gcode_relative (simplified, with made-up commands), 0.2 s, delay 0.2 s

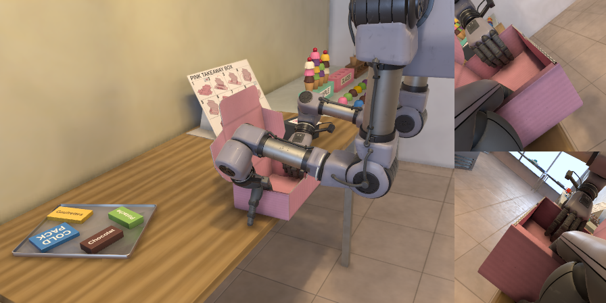R 351 -138 797, -1 17 -99, -8 98 17, 7, tips 15 34 122, 21 56 124, 5 56 124, -12 55 121, -30 58 109. L 358 127 797, 0 1 -100, -2 100 1, 96, tips 15 12 123, 26 -106 124, 5 -108 125, -16 -107 122, -40 -102 103. Base. Camera -138 1013 1387, 52 -77 -37, -84 -53 -6

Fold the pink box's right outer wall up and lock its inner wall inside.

T1 G91 G1 X0.0 Y0.0 Z0.0 A0.0 B0.0 C0.0 S24.2
T1 M100 (thumb) 0.0 -8.2 1.6
T1 M100 (index) 1.1 12.6 0.1
T1 M100 (middle) 0.0 10.8 0.2
T1 M100 (ring) -1.1 12.8 0.1
T1 M100 (little) -2.3 7.5 0.0
T2 M100 (middle) 0.0 1.7 -0.3
